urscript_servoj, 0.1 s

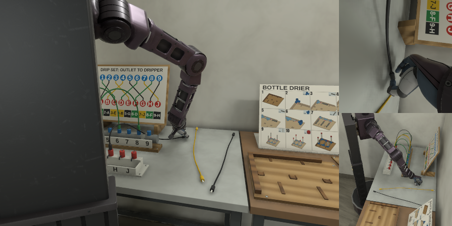R joints 52 63 -119 77 -27 -42 93, 419 -488 10, 17 -65 -74, 97 26 0, 12, tips 15 22 90, 14 57 92, 5 37 62, -8 34 55, -18 33 50. Torso joints 792. Base. Camera -557 -139 420, 93 -26 -27, -27 -96 -1
servoj([0.9007, 1.0967, -2.0778, 1.3358, -0.4796, -0.7308, 1.6306])
rq_move(217)
set_thumb([0.015, 0.022, 0.090])
set_index([0.014, 0.057, 0.092])
set_middle([0.005, 0.037, 0.062])
set_ring([-0.008, 0.034, 0.055])
set_little([-0.018, 0.033, 0.050])
set_torso([0.792])
set_base([0.000, 0.000, 0.0000])

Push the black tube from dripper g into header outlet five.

servoj([0.8759, 1.0729, -2.0696, 1.2951, -0.4960, -0.7230, 1.6592])
rq_move(216)
set_middle([0.005, 0.037, 0.063])
set_little([-0.018, 0.033, 0.049])
